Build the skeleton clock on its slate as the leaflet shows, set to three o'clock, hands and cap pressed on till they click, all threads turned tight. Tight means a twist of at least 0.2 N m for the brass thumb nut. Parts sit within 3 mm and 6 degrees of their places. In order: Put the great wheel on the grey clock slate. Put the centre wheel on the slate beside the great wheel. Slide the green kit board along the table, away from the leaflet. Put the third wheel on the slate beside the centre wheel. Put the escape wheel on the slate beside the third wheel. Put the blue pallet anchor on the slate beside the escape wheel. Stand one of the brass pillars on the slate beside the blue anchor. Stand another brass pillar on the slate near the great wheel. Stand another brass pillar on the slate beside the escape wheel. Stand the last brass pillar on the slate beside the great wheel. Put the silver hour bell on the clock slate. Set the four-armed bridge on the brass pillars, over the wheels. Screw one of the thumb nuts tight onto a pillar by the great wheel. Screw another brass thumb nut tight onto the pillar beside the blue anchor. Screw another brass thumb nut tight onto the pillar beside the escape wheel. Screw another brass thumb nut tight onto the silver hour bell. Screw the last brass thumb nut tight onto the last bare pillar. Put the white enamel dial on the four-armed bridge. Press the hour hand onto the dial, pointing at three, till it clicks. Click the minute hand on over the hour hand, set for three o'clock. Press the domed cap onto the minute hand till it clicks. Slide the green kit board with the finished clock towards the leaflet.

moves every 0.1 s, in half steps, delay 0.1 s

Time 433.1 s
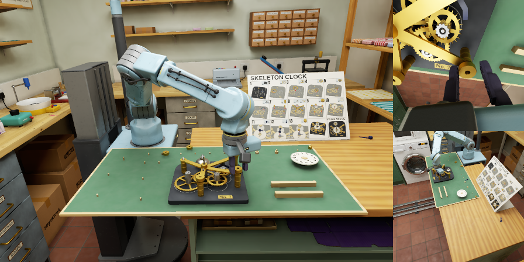C523 R522602412500600500590500543030e452530449

R502500499500488500500
R502500499500498500492
hold
hold
R498502505500544500490e520468525
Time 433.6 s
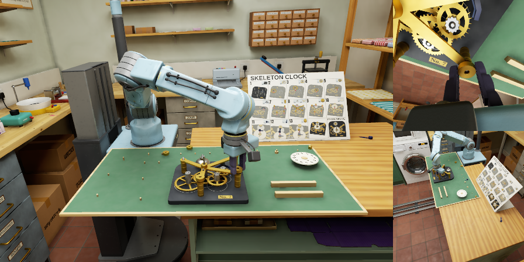C523 R523602412500600500582500557024e451532447

R495502510500590500500e542438548
R497502514501606502500e543442550
R499502513501604502500
R501502515501604502500
R503502514501602502500
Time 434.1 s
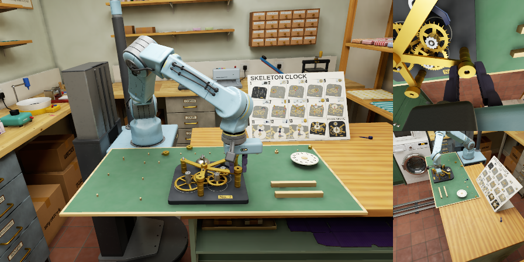C523 R522602414501600500599499488024e458521456

R507502512501602502500
R509502512501604502500
R510502509501604502500
R512502508503606501500e526494513
R513502506503608501500e526498513
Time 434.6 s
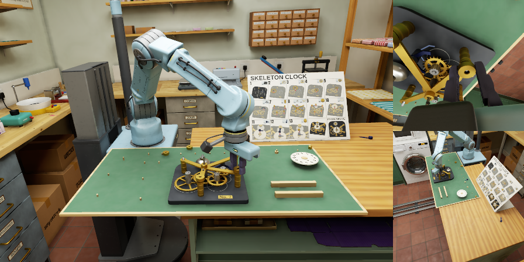C523 R524602416501600499547499412024e464517462

R514502503503606501500e531500514
R515502501503608501500e533500513
R514504497503612501500e533502513
R513504495502612499500e533504513
R512504491500614500500e533506513
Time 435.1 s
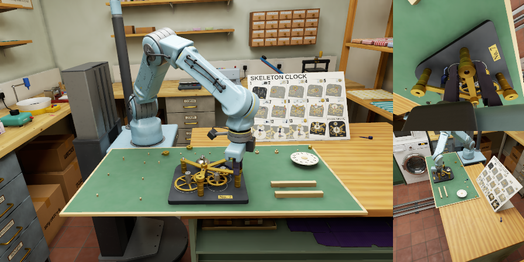C523 R527602416500600500450500413024e472516466

R511504489500614500500e532506511
R508504488500614500500e530508510
R505504485500614500500
R501504487500612500500
R499504485500614500500
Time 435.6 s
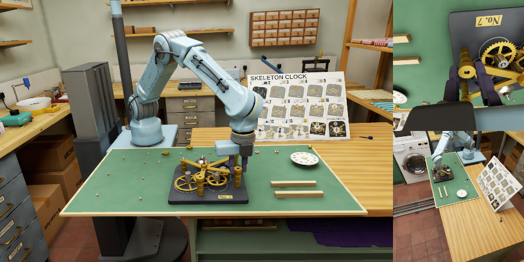C523 R528602414500600500400500502024e480517470

R495504487500614500500
R493504488500614500500
R489504489501612502500
R488504492501612502500e521504511
R487504494499614503500e520502514
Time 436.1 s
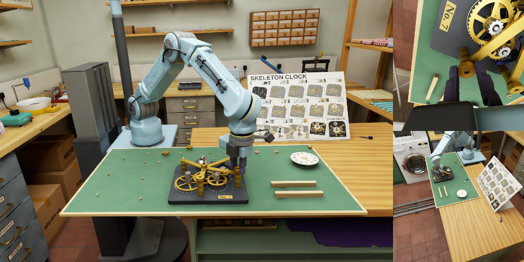C523 R527602411500600500453500588024e487519474

R486504497499616503500
R485504499498614501500
R488504502498604501500
R492504501498564501500
hold
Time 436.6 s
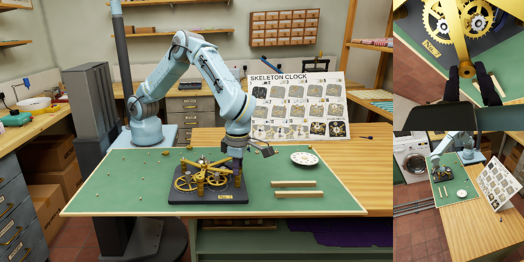C523 R524602411500600500550500587024e493519479

R500500500500496500500
hold
hold
hold
hold
R496502500500514500500
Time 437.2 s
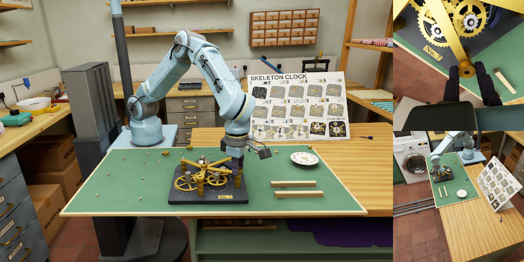C523 R524602411500600500556500583024e493519480

R493504498500526500500
R495504498500522500500
hold
R497504497
hold
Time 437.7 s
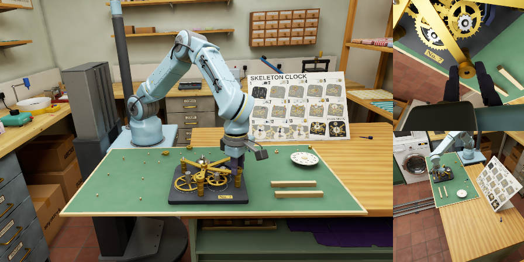C523 R524602412501600500565499576024e494519480

R497504497501504502510
R496502495501504502507
R494494496
R497474499
R499456503500498500500
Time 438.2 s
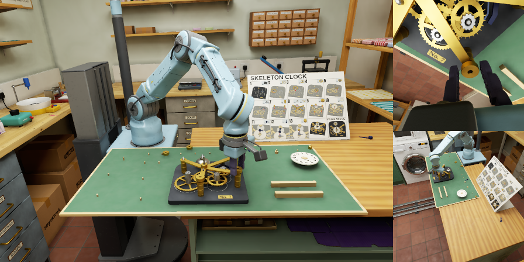C523 R523601411500600500566500575031e494519480

R498456505500486500500
R494464513499472498504
R486470525500454500500
R478472538500434500500
R469486554500414500500
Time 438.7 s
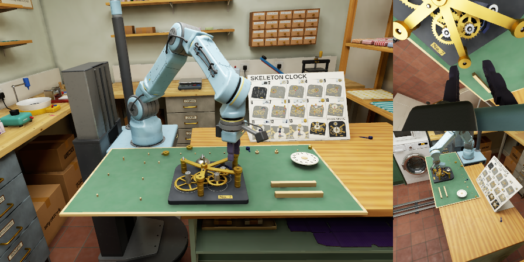C523 R520591415500600500543500590035e489513484

R462502568502402499500
R459516573502396499500e441454525
R459524571500392500500
R459528571500390500500
R461530572502392499500
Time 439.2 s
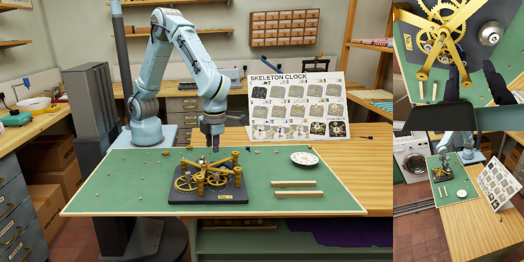C523 R509594433500600500451500587035e475500491

R459530573502390499500
R460528571500392500500
R459530571500390500500
R459530571500390500500
R460530569500394500500e464486507
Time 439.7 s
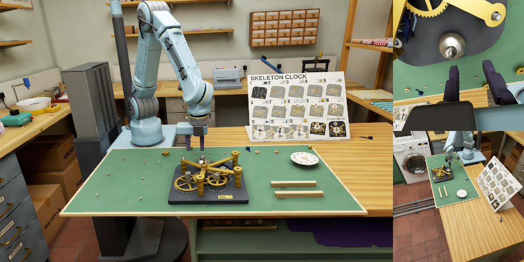C523 R498603452500600500400500502035e463493496

R462530568500396500500e467490504
R466528558502408499500
R473526549503422501500
R481522535500440500500
R487518522500460500500
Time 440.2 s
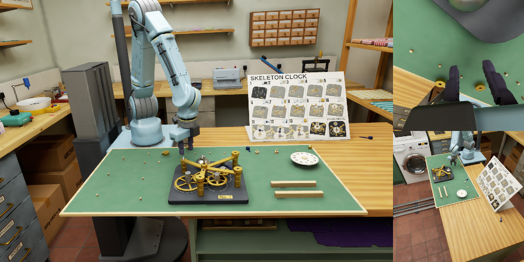C523 R488610468500600500435500424035e456490497

R493512511500480500500
hold
R500500500
hold
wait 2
B500504500
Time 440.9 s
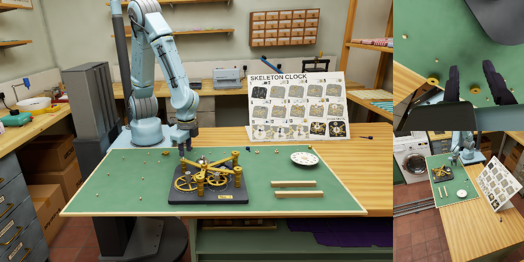C523 R487612470500600500445500416035e456491496

B500516500
B500532500
B500542500
B500545500
B500537500
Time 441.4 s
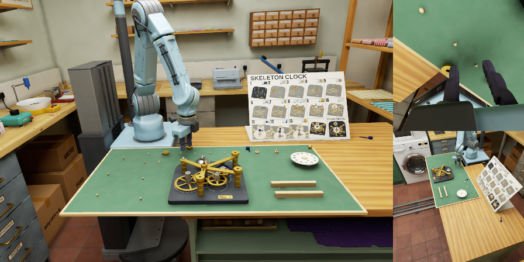C523 R488612485500600500445500416035e456491508

B500523500
hold
hold
hold
hold
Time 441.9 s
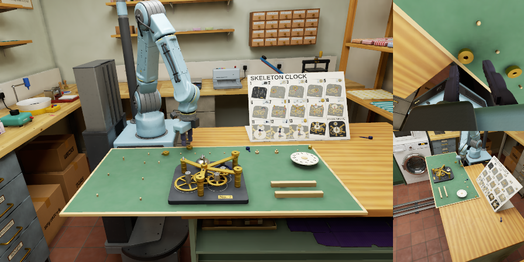C523 R489613493500600500445500416035e457491519

hold
hold
R506504498
R511508496
R509508496
R502508499
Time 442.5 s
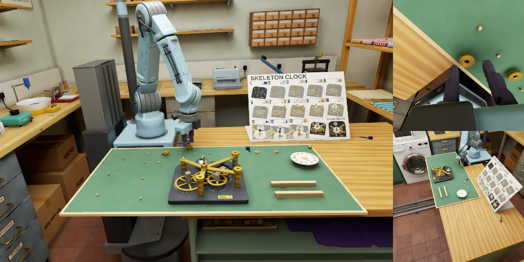C523 R490614492500600500445500416035e458491518

R500508500
R500510500
R500516500
R500520500
R500516500
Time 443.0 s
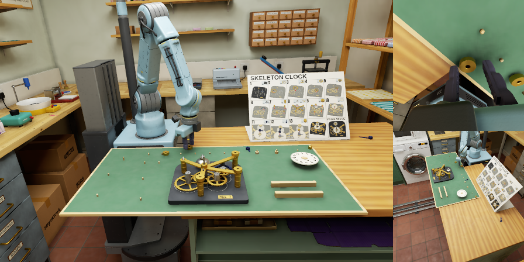C523 R490617492500600500445500416035e460493515

R497508499
hold
hold
R500500500500500500464
hold
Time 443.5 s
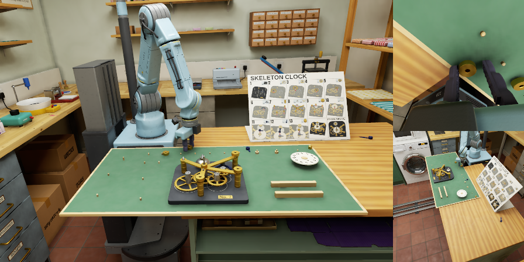C523 R490619492500600500445500416035e462494514

hold
hold
hold
hold
hold
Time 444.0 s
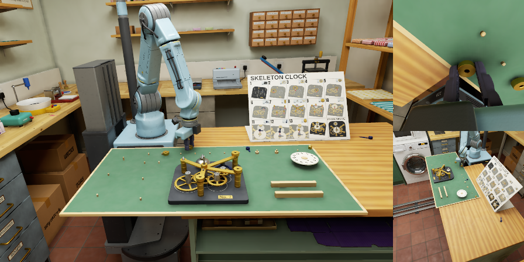C523 R490619492500600500445500416024e462494514

hold
hold
hold
R499500498
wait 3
R502478499
R501460497
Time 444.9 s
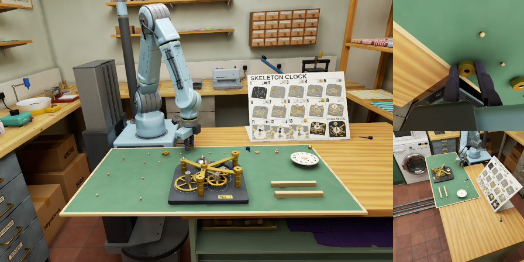C523 R490618492500600500445500416024e462494513

R500460494500488500500
R502470489500472500500
R503470480500454500500
R505470473500440500500
R508472459500424500500
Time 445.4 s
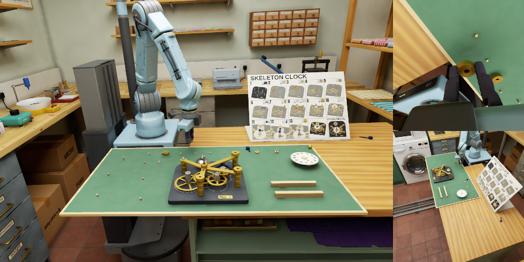C523 R490608488500600500469500405024e455490518

R508474448500410500500
R508480441501406497500
R511484438501402497500
R511490438500402500500e472524449
R511492438499402498500
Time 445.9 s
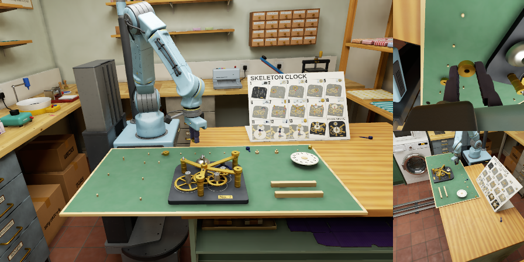C523 R493602473500600500552500415024e448493511

R509494434499400498500e465534441
R509494434500398500500e448548424
R509494434500398500500e431566408
R509496434499400498500e428582405
R512498440499408498500e444584419
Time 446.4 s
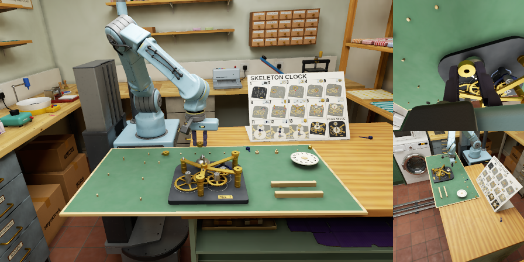C523 R496600456500600500600500493024e436505491

R510500447500420500500e471564445
R507502461500438500500e494536468
R505506473500452500500
R503508484500472500500
hold
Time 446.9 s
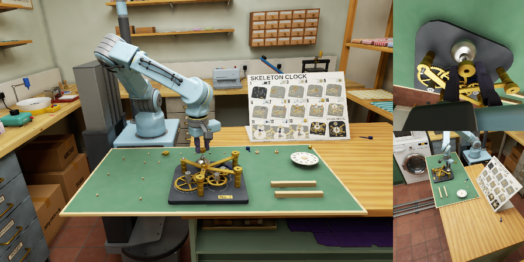C523 R498601444500600500586500552024e429520477

R500500500500498500500
hold
R501500502
R500502500
R500504500
R499506498
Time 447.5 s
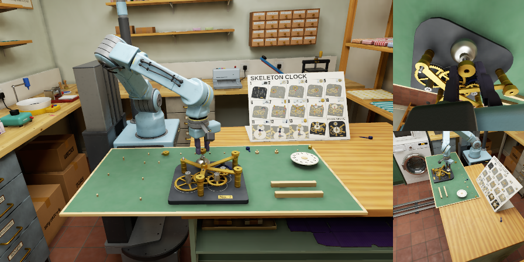C523 R498602444500600500584500554024e429520477

R500508500
R500510500
R500512500
hold
R500502500
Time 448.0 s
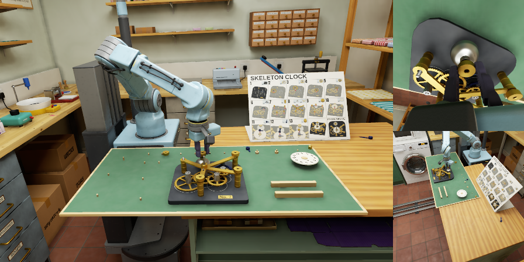C523 R498604444500600500584500554024e429522476

R500500500
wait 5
R498502505500546500500e528462528
R495502510500594500500e562428558
R496502512500610500500e564436557
R498502511501604502500
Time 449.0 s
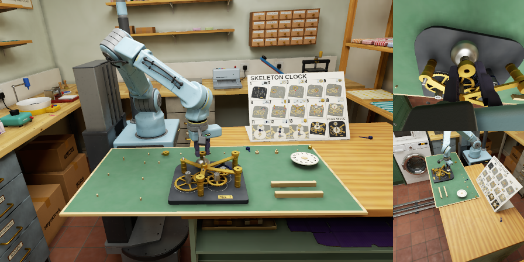C523 R497604445500600500598500522024e436514482

R501502513501604502500
R502502512501606502500
R505502513501606502500
R506502511501606502500
R510502509501606502500
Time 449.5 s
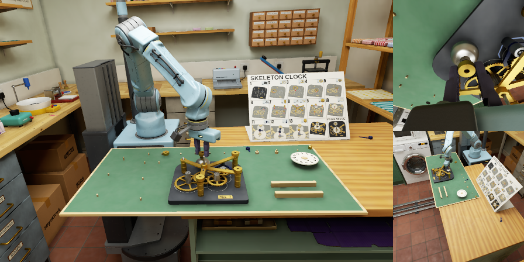C523 R498604448501600500572499430024e445506490

R511502507501608502500e534492515
R513502506503610501500e532496511
R513502501503610501500e535496513
R515502499503612501500e539498513
R513502495503614501500e538500511
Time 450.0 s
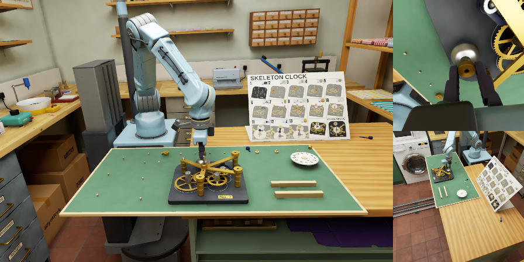C523 R501604449500600499478499402024e454504495

R512502493503612501500e536502510
R511502489500614500500e535504508
R508502488500616500500
R505502485500618500500
R503502484500618500500
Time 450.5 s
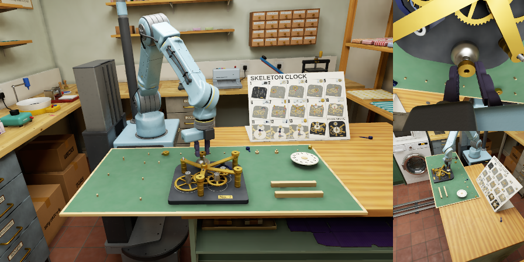C523 R503604447500600500404500474024e464504498

R498504484500618500500
R496504484501618502500
R492504486501620502500e528506506
R489504487500618500500
R488504490500616500500
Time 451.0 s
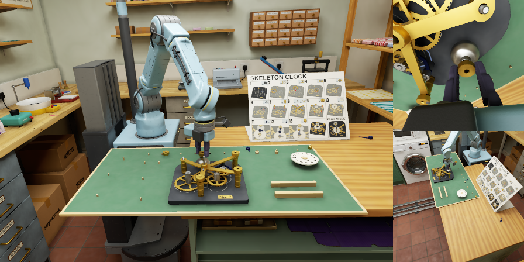C523 R503604444500600500435500576024e473505502

R486504492499616503500
R483504496499618503500
R482504498501618502500
R484504502501618502500e530506517
R484504504499620503500e533508520
